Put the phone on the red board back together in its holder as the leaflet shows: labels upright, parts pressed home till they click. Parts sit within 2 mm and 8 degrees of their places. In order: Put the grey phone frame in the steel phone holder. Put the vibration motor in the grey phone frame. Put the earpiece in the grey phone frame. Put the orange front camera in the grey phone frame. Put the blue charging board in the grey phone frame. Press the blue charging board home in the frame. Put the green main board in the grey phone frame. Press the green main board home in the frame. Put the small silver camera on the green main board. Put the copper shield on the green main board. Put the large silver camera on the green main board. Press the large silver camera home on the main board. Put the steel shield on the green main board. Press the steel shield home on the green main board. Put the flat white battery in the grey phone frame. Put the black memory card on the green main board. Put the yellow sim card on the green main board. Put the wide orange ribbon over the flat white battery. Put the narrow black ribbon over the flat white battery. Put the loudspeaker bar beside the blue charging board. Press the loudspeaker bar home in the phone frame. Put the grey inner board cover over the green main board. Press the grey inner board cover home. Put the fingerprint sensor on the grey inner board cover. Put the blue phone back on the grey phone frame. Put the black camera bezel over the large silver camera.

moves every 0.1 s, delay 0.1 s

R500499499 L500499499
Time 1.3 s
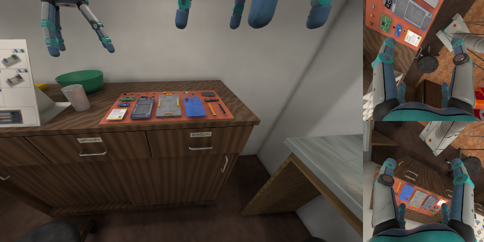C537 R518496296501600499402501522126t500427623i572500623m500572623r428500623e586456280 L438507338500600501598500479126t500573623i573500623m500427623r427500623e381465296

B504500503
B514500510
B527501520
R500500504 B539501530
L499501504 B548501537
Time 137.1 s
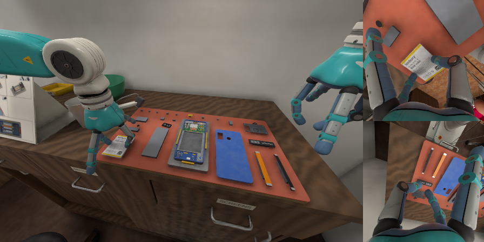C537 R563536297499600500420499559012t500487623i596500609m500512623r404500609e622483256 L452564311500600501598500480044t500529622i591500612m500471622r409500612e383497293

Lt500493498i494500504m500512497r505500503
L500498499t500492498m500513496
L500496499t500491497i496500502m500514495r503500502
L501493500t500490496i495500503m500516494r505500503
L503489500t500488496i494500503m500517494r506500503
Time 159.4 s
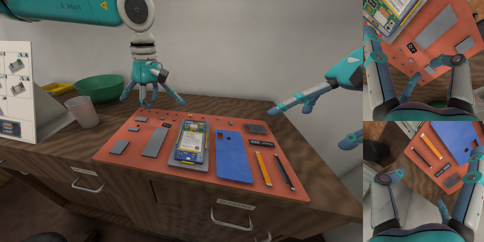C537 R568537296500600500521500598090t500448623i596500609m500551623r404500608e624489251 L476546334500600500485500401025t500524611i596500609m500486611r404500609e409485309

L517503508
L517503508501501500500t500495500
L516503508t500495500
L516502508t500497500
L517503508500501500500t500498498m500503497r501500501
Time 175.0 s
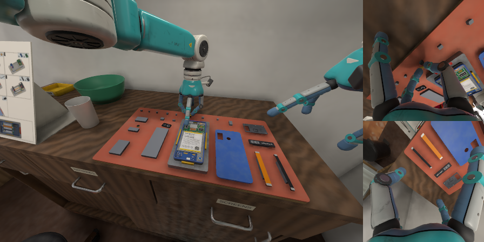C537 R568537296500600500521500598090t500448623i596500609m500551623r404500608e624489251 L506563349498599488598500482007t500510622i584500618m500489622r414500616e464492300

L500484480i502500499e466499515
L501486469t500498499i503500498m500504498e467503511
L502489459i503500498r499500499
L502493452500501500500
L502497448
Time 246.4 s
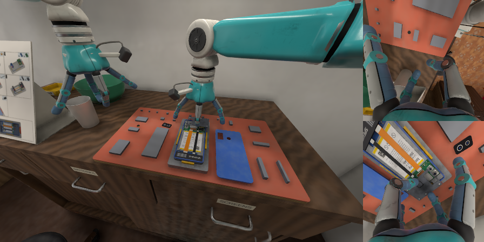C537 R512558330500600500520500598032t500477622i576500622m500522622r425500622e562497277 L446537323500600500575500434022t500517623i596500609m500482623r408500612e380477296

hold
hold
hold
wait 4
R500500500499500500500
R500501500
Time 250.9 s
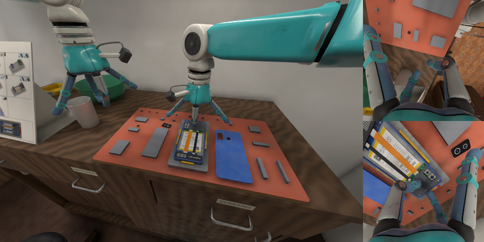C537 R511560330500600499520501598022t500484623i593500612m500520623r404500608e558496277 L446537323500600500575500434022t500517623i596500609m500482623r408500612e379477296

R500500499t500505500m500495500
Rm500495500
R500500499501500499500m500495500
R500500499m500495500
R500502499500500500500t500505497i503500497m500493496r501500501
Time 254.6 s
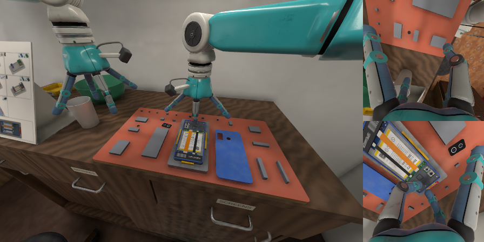C537 R511555331501600500520500598012t500487623i596500608m500512623r404500609e559495278 L446537323500600500575500434112t500563626i596500609m500438627r408500612e379477296

hold
Lt500501499
R502495498 L500500499t500492500m500507500
R507490496 L500501499t500488500m500512500
R516486491 L500502499t500489500m500511500
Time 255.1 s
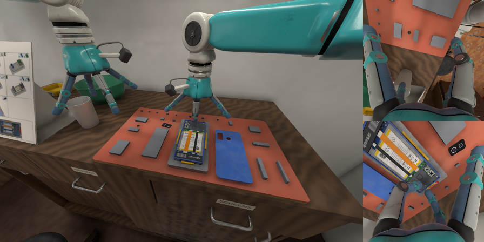C537 R511555330501600500520500598012t500487623i596500608m500512623r404500609e560495278 L446537323500600500575500434126t500570624i596500609m500429623r408500612e379478296

R527486485 L500502500t500492499m500510499
R537487481e550502494 L500502500t500494499m500511499
R542487479500500500500e553500491 L501502500t500495500m500511500
R544488477 L501502500t500495500m500512500
R545489476500500500500 L502503500t500493500m500513497
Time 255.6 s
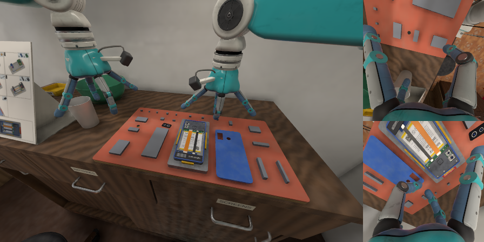C537 R524549324501600500520500598012t500487623i596500608m500512623r404500609e581495276 L446539324500600500575500434096t500556623i596500609m500446623r408500612e380479296

R545490476 L502503500t500492500m500512494
R545490477 L503503501t500492500m500513490
R545490477500500500500 L503503502t500492499m500512491
R545490477 L503503503t500493497m500511494
R545491477 L503503503t500491493m500511497
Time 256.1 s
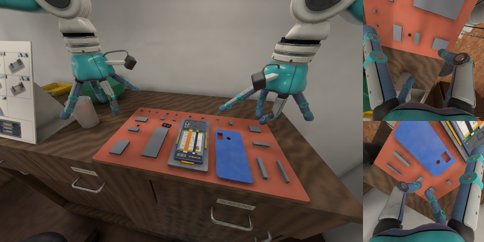C537 R551543310500600501520499598012t500487623i596500608m500512623r404500609e607495265 L447541325500600500575500434063t500544623i596500609m500468614r408500612e381480297

R545491477e537489469 L504504503t500489491m500511499
R545491476 L504505503t500488491m500513499
R545491477 L505505504t500490494m500508500
R542492478 L506505504t500493497m500505500
R536493481 L506504505501500500500t500495499m500504500
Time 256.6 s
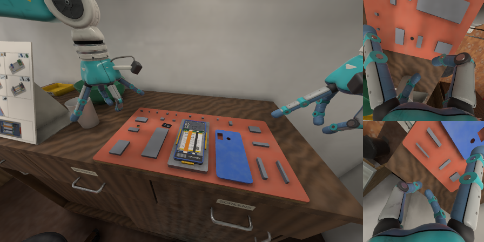C537 R573539299500600500520500598012t500487623i596500608m500512623r404500609e627490247 L449544327500600500575500434034t500529613i596500609m500482611r408500612e384482298

R528495485500500500500 L506505505t500495500
R519496489 L506505505t500493500
R511497494 L506505506
L506505506t500495500
L506506505t500496500
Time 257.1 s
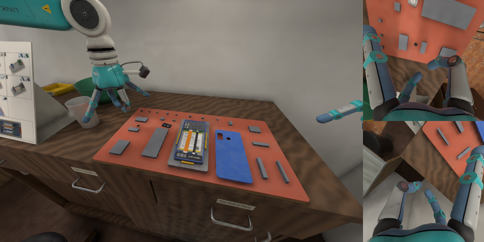C537 R589537291500600500520500598012t500487623i596500608m500512623r404500609e635486235 L453548330500600500575501434018t500519611i596500609m500487611r408500612e388485300

L506506505t500496500
R500498499 L506505504t500499499m500502498
L505505504t500498498i498500501m500505497r498500498
L504505504t500498500i500500499m500499500
L503505504i501500499m500498501
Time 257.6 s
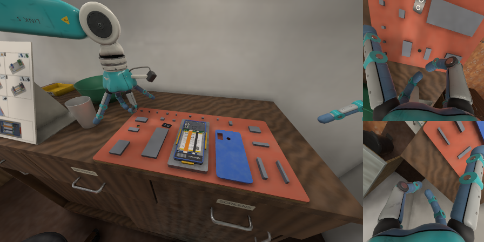C537 R589537291500600500520500598012t500487623i596500608m500512623r404500609e635485235 L456551333500600500575500434013t500514610i596500609m500488610r408500612e392487302

L503504502r498500498
L503504501
L503504501
L502504501r496500497
L501503501
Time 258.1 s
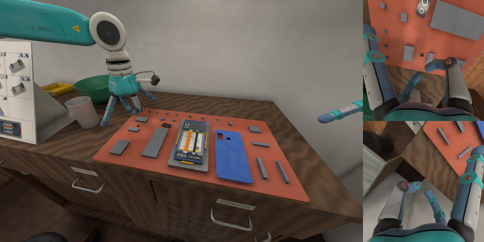C537 R589537291500600500520500598012t500487623i596500608m500512623r404500609e635485235 L458555335500600500575501434012t500512611i597500608m500488611r410500614e394489303

L501503501
L501502500r497500497
L501502500r497500497
L500502500r497500497
L500502499
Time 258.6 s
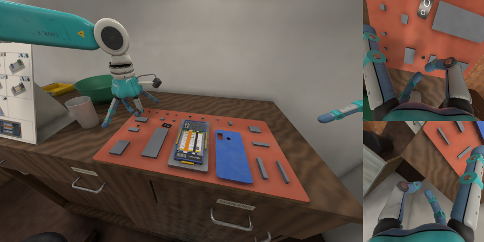C537 R589537291500600500520500598012t500487623i596500608m500512623r404500609e635485235 L459557336500600500575500434012t500512611i596500608m500487611r407500611e395490303

L499502499
L499501499
L500501499
L500501499
hold
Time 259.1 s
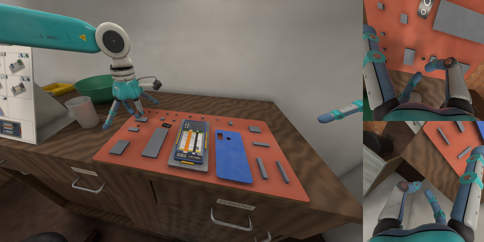C537 R589537291500600500520500598012t500487623i596500608m500512623r404500609e635485235 L458558336500600500575501434012t500512611i596500608m500487611r407500611e396491303

hold
L500499499
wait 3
L500508499500499500500
L500517499
L500521499
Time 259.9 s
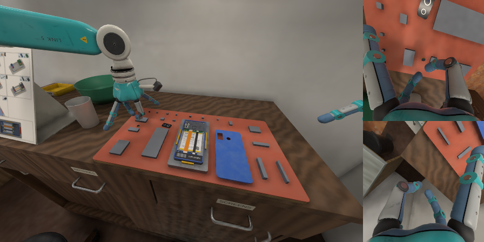C537 R589537291500600500520500598012t500487623i596500608m500512623r404500609e635485235 L459560336500600500575501434012t500512611i596500608m500487611r407500611e396492303

L500518500
L499514500500500499500
L499509499
L500504499
hold
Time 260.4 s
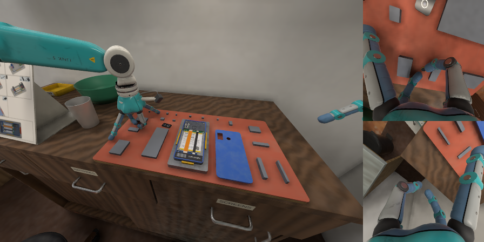C537 R589537291500600500520500598012t500487623i596500608m500512623r404500609e635485235 L458570336500600500576500434012t500512611i596500608m500487611r407500611e397497302

Lr498500498
Lm500500501r497500497
Lt500501501r498500498
hold
Lt500496501m500503501r497500497
Lt500495500m500505500
Lt500495500
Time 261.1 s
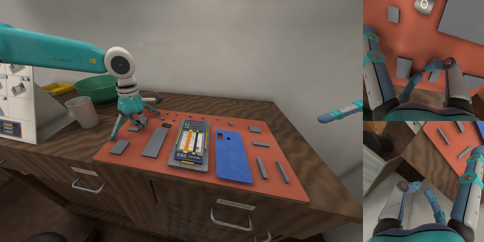C537 R589537291500600500520500598012t500487623i596500608m500512623r404500609e635485235 L458570336500600500575500434009t500511611i596500608m500489611r407500611e398497302

Lt500499499m500501499
Lt500498498i498500501m500504497r497500498
Lt500497497i495500504m500506496r499500500
Li495500504r501500501
Lr503500503
Li496500503
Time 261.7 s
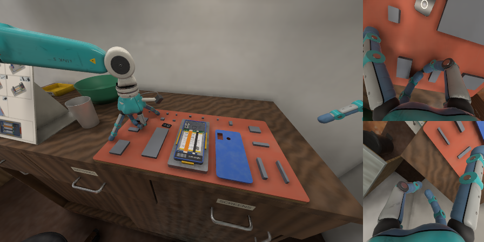C537 R589537291500600500520500598012t500487623i596500608m500512623r404500609e635485235 L458570336500600500575500434006t500509611i593500610m500490611r406500611e398497302

Li496500503r503500502
hold
Li496500503r503500503
L500498499i495500503r505500504
L500495499
L501491499500501500500i496500503m500506496r504500503
L504488499500503500500t500496497i497500502m500507495
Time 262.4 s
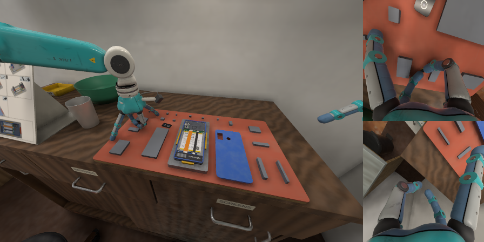C537 R589537291500600500520500598012t500487623i596500608m500512623r404500609e635485235 L458569336500600500576500434006t500509611i589500614m500490611r410500614e397497302

L512484498500507500500t500495497i497500502m500508495r502500501
L522483496500513500500t500494496i495500503m500508494r503500502
L535485493500521500500i495500503m500509494r504500503
L546487492500528501500i495500503r505500503
L551490491500531501500i495500503r503500502
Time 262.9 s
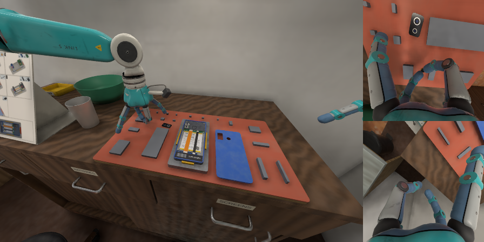C537 R589537291500600500520500598012t500487623i596500608m500512623r404500609e635485235 L468562334500600500561500421006t500509611i583500618m500490611r414500617e403494305

L552493491500531500500
L553495490500532499500i495500502r501500501
L551497490501531499500
L546500491501528500500i497500501r500500499
L539502493501523500500i499500501r498500498
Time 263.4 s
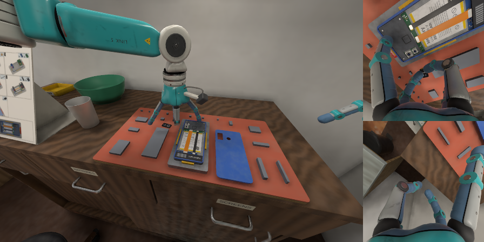C537 R589537291500600500520500598012t500487623i596500608m500512623r404500609e635485235 L496559330500600500507500400006t500509611i576500621m500490611r418500619e428493310

L526506495500516500500
L513507497500509499500
L504504498
hold
L500499499
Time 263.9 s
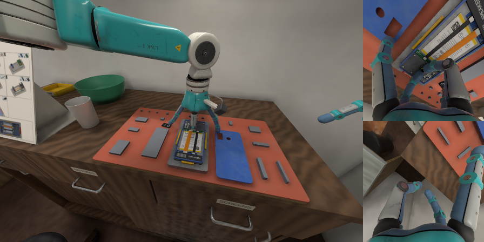C537 R589537291500600500520500598012t500487623i596500608m500512623r404500609e635485235 L508562328500600501481500402006t500509611i575500622m500490611r420500620e440494308

hold
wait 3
L500500499
L500501499501500500500
L500502498
L500504498
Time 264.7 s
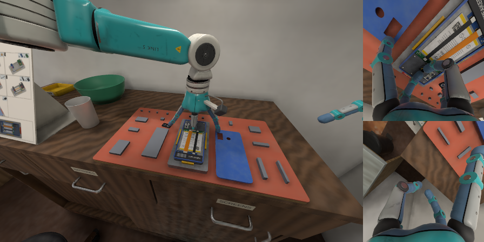C537 R589537291500600500520500598012t500487623i596500608m500512623r404500609e635485235 L508563328500600501481501402006t500509611i575500622m500490611r420500620e441494308

L500505499
L500505499
L500508499
L500510499
L500510499
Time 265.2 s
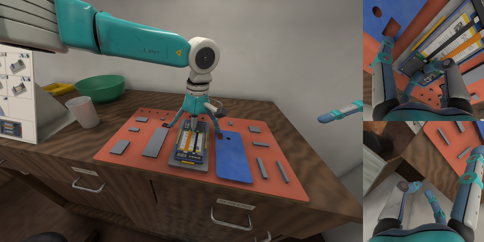C537 R589537291500600500520500598012t500487623i596500608m500512623r404500609e635485235 L509565328500600502481502402006t500509610i575500622m500490610r420500620e441495308

hold
hold
hold
hold
L500504499t500497499m500505498r498500499
L500500499t500500501m500501500r499500500
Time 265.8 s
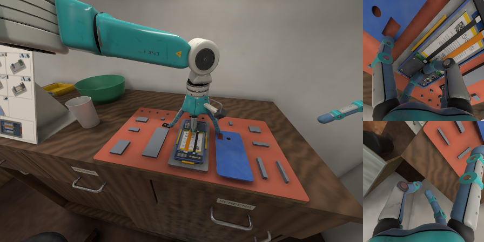C537 R589537291500600500520500598012t500487623i596500608m500512623r404500609e635486235 L509565328500600502481502402007t500509609i575500622m500489609r420500620e441495308

L500499499t500501500m500499500
hold
Lr501500500
L500498499t500501500i501500499r499500500
L500497499t500502501i504500498r498500499
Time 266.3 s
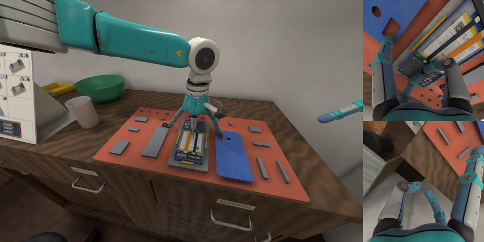C537 R589537291500600500520500598012t500487623i596500608m500512623r404500609e635485235 L509565328500600501481501402008t500510609i575500622m500489609r420500620e441495308

L500495499r499500500
L500491499t500501500r499500499
L500488499t500501500i508500496m500499501r494500496
L500487499t500501501i511500494r489500493
L499488500t500501501i511500493m500499501r489500492
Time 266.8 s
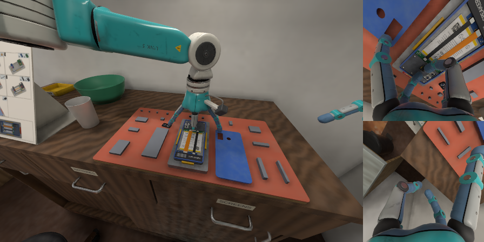C537 R589537291500600500520500598012t500487623i596500608m500512623r404500609e635485235 L509562328500600501481501402010t500511610i579500620m500488609r418500620e440493308

L499492500t500501501i508500494m500499501r492500494
Li506500494r494500495
Li507500494
hold
hold
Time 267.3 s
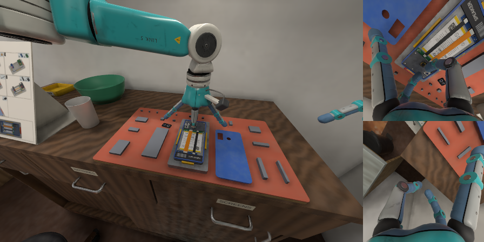C537 R589537291500600500520500598012t500487623i596500608m500512623r404500609e635485235 L509559328500600501481501402012t500513611i592500613m500487611r405500610e440492309

Lt500503502m500497502r499500499
Lt500515510m500485510
Lt500537515m500463515
Lt500547511m500453511
Lt500542502m500458503
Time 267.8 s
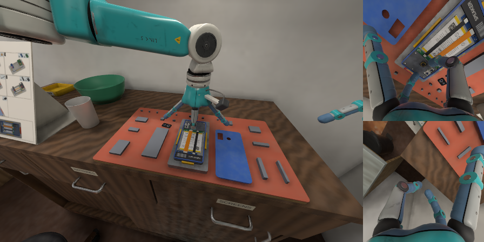C537 R589537291500600500520500598012t500487623i596500608m500512623r404500609e635485235 L509559328500600501481501402043t500529621i596500609m500473621r405500610e440492309

Lt500526497m500471497
hold
hold
hold
L502495497500497500500t500490500m500508500
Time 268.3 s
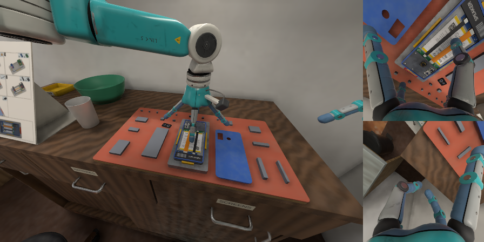C537 R589537291500600500520500598012t500487623i596500608m500512623r404500609e635485235 L509559328500600501481501402126t500572623i596500609m500428623r405500610e440492309

L504492495500492500500t500487500m500512500
L508492492500485500500t500488500m500511500
L510494489500479500500t500492499m500510499
L513495487500474500500t500495499m500510499e510507496
L515496485500471500500t500495500m500511500
